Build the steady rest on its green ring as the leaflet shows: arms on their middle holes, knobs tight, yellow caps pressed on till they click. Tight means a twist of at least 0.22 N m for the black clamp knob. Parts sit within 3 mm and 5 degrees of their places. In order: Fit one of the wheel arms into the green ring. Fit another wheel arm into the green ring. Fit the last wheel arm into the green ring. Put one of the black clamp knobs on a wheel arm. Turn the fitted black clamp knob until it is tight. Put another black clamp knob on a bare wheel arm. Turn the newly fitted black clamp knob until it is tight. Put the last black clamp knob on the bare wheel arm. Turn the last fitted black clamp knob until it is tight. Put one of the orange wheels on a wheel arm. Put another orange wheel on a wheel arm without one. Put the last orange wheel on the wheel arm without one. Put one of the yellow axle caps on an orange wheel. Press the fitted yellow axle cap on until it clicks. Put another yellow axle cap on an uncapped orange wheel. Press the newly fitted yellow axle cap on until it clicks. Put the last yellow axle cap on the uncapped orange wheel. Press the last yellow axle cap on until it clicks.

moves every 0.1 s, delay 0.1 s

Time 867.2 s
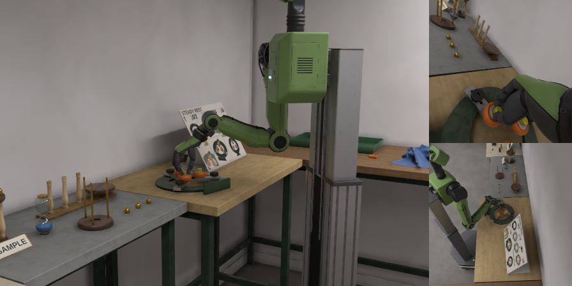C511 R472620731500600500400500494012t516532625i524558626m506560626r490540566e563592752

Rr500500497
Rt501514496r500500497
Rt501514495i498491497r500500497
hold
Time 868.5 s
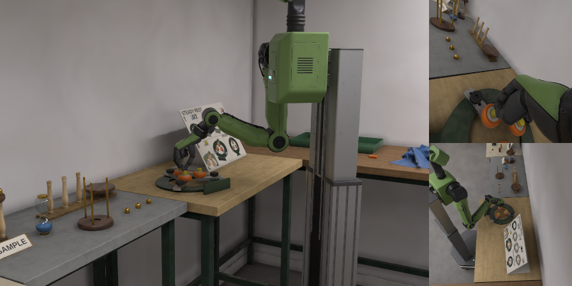C511 R472616731500600500400500495000t516543621i523552624m506553623r490542556e562592752

R500491500t499494503i501499501m500501502r500498510
R500494499t499497503m500499502
Rt499498502
R500499500t500503501i500499500m500497501
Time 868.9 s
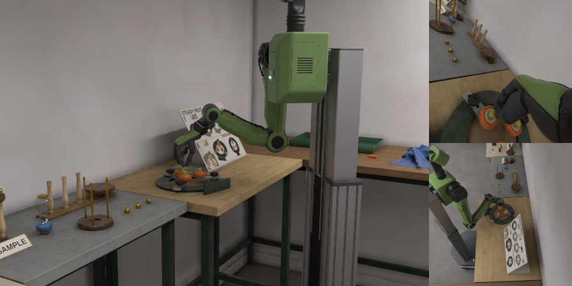C511 R472612731500600500400500495000t515539624i524551625m506553625r490540565e561592752

Rt500501500i499499500m501500500
R500500500t500502499m500500499
Rt500496500i500505501m500506500
Rt500487500i501513501m500514501
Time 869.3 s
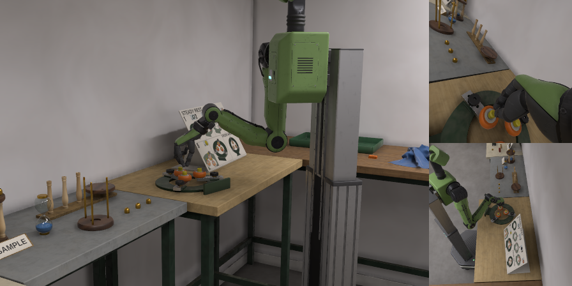C511 R472612731500600500400500495000t515540624i523551626m507552625r490540566e561592752

Rt500483501i501519500m500518501
Rt500486500i500515499
Ri499509499
hold
